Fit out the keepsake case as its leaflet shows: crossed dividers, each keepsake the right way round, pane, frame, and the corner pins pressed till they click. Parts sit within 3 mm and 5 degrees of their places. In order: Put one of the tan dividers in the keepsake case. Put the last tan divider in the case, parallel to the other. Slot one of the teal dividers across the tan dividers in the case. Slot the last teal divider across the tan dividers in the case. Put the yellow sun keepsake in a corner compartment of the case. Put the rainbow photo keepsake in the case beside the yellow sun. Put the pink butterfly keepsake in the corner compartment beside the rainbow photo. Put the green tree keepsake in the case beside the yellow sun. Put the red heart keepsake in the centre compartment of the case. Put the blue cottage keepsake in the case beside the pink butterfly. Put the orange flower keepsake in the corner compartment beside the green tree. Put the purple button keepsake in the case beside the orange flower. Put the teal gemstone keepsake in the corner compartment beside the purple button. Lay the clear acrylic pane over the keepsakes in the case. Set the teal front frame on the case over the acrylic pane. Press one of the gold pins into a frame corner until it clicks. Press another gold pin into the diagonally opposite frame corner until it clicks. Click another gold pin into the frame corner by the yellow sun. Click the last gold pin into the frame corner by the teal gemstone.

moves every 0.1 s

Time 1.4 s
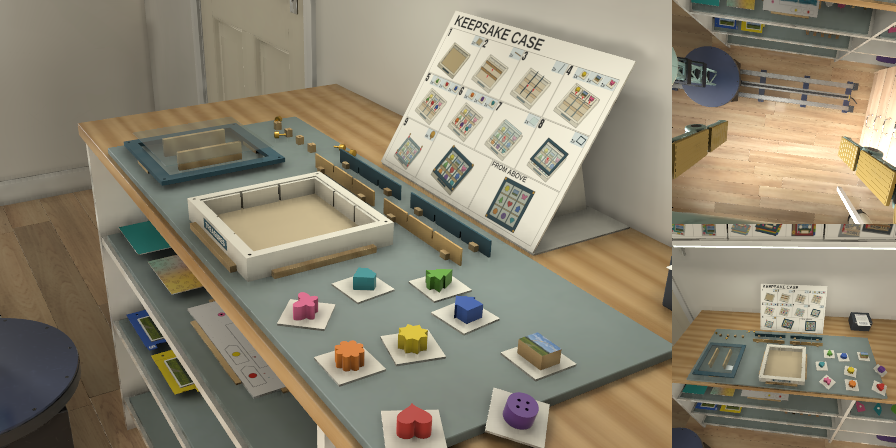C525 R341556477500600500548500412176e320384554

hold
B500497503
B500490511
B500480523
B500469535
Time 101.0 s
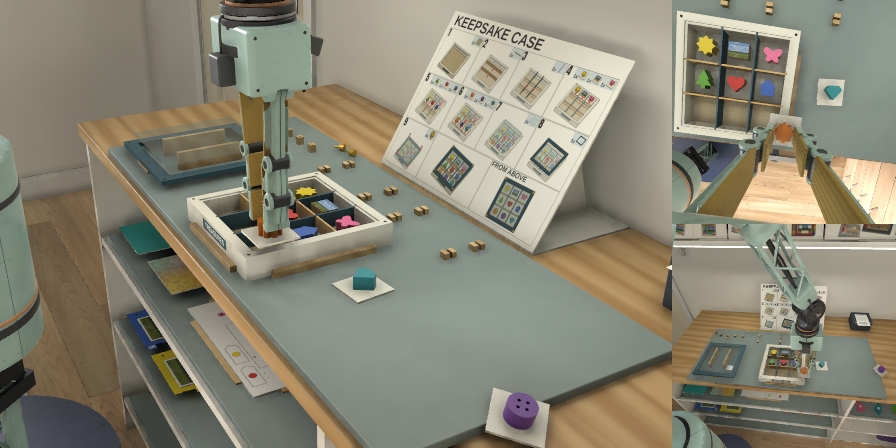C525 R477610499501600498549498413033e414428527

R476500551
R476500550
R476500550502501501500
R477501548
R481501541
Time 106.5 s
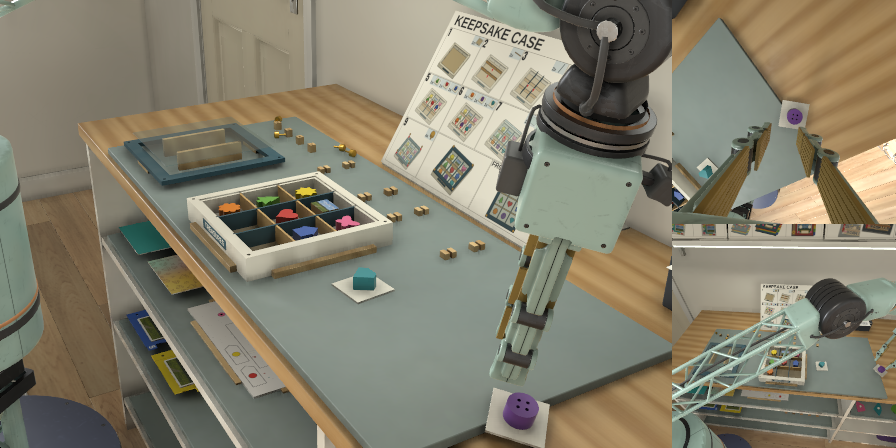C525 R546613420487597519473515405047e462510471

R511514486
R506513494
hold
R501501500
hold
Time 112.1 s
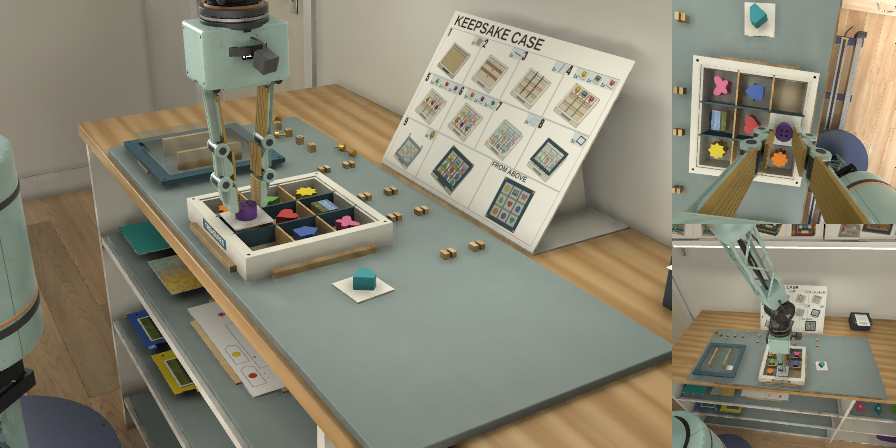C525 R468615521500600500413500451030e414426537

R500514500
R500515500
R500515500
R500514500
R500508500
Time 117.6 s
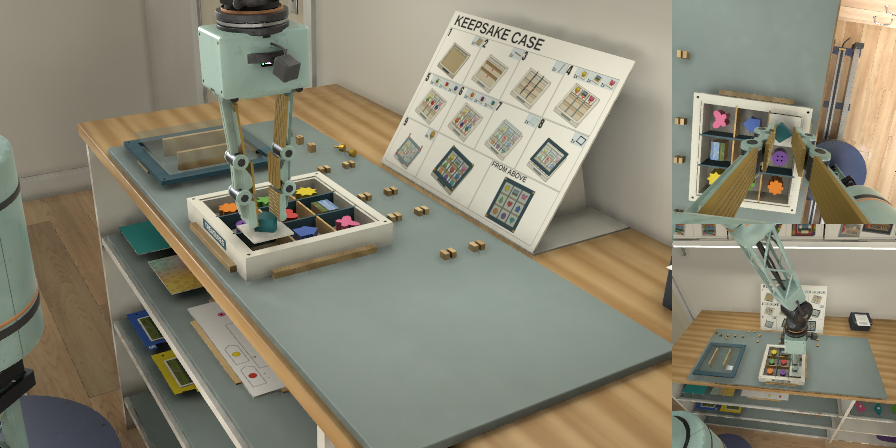C525 R475614507500600500413500451029e416429530

hold
R500499500
hold
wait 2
R500505500
R500510500
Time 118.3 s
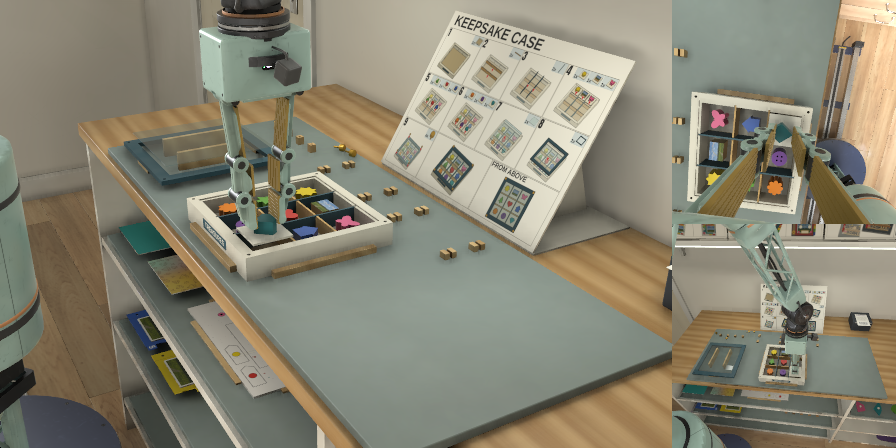C525 R475614507500600500413500451029e418430529

R501514500
R500515500
R500516500
R500514500
R500508500
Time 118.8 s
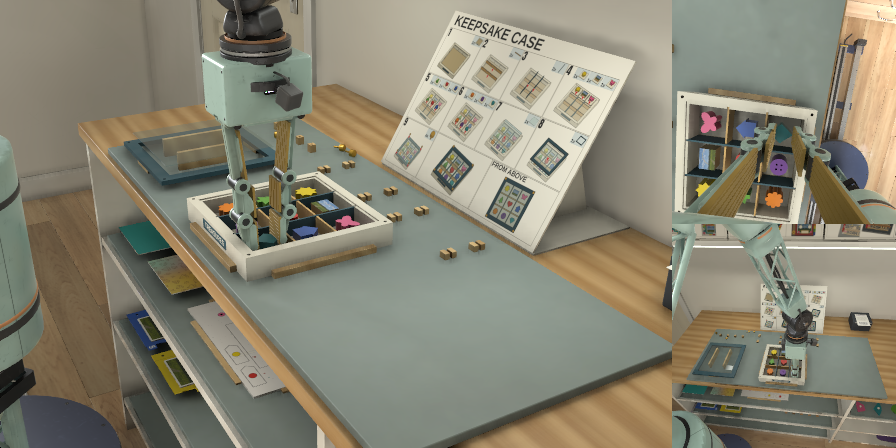C525 R475623507500600500413500451029e424434527

R500502500500500499510
R500501500500500499505
R500501500500500500500
hold
R500500500
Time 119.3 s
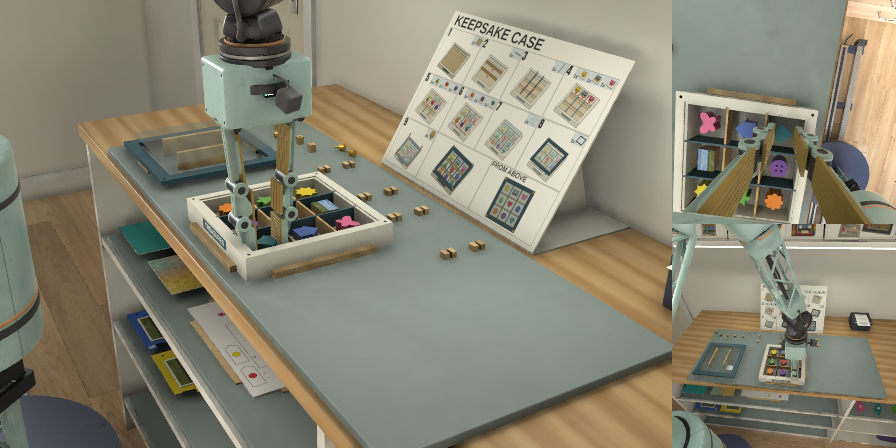C525 R475623507500600500413500451034e424434527

R500492500
R500482500
R500475501
R502474505
R505478514
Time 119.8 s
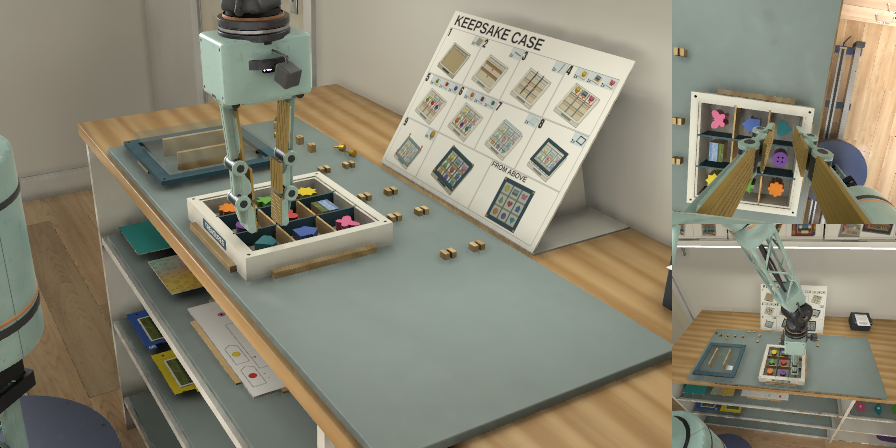C525 R476614508501600500413501451034e417429530

R508484524500500500506
R511490531
R511493532
R510496526
R507498519
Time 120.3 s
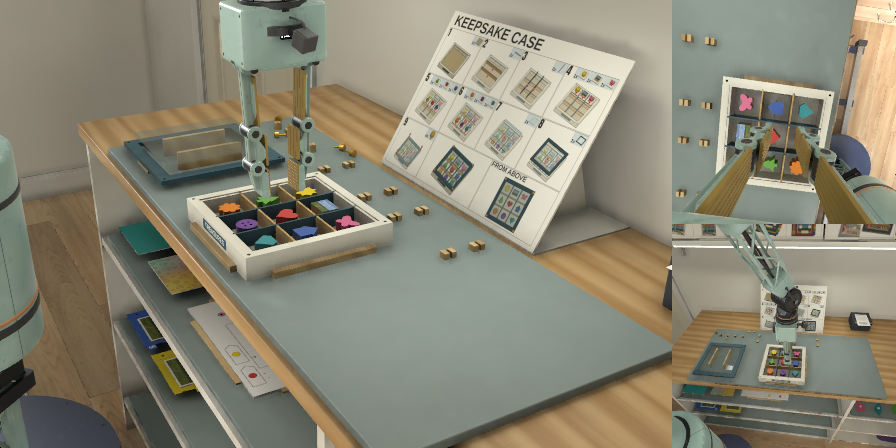C525 R481608522501600498413500451040e415426539

R503499510
hold
hold
hold
hold
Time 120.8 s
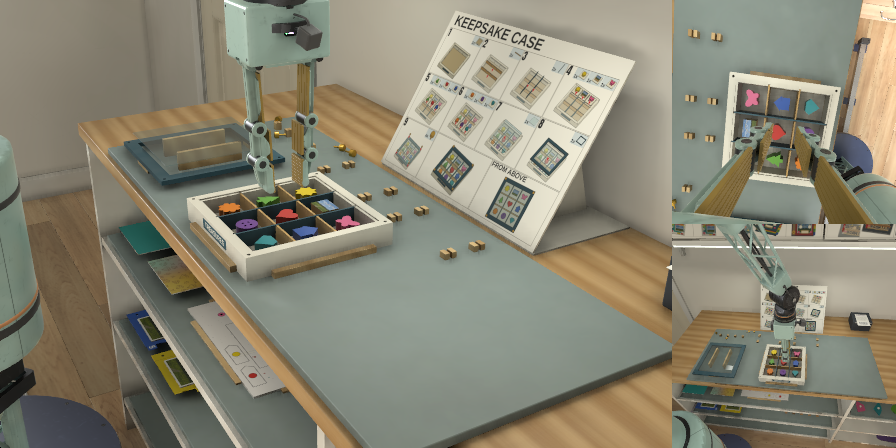C525 R481608524501600499413500451040e415426540

B504504500
B510511500
B516520500
R500499500 B523529500
B529535500
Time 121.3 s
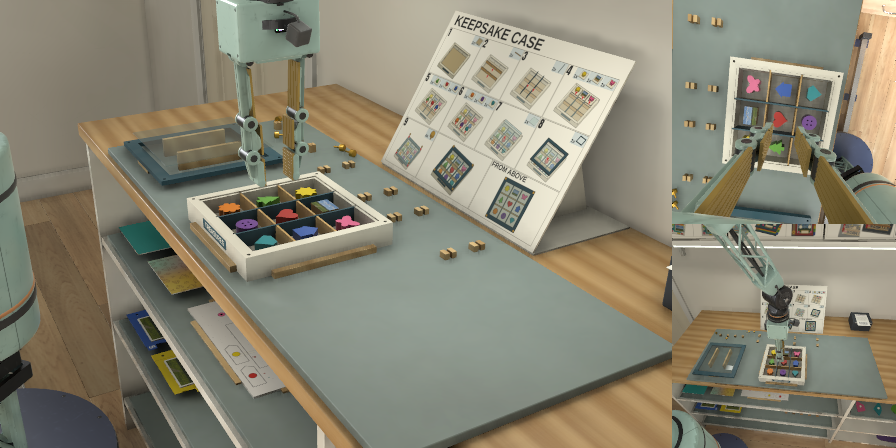C525 R477608532500600500413500451040e411426548

B535541500
B539546500
B541551500
B543553500
B545553500
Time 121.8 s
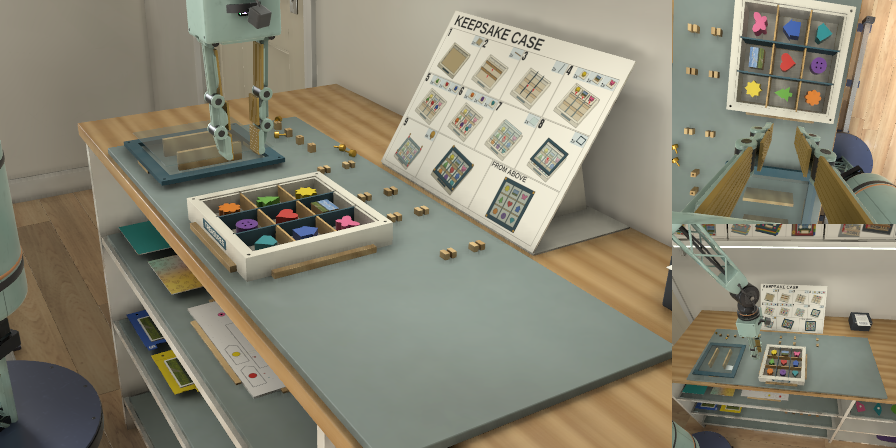C525 R463608557501600500413500451040e395426576

B545553500
B542552500
B540549500
B537544500
B532539500
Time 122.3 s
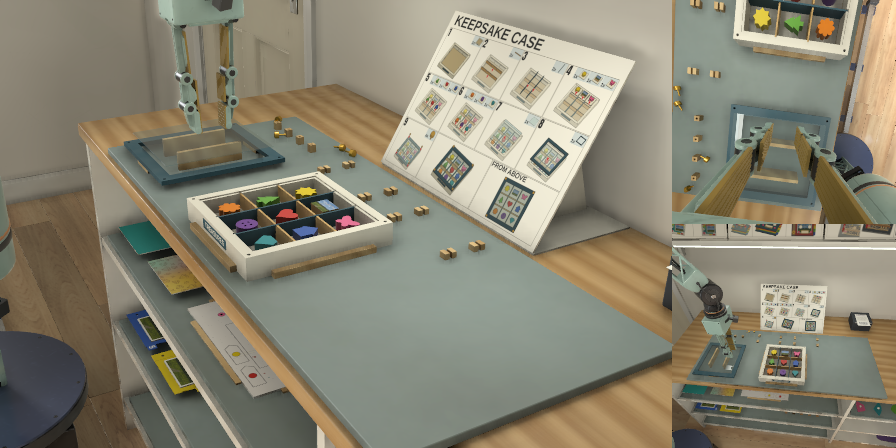C525 R445608591501600499413501451040e379426607

B527533500
B521525500
B514517500
B507509500
hold
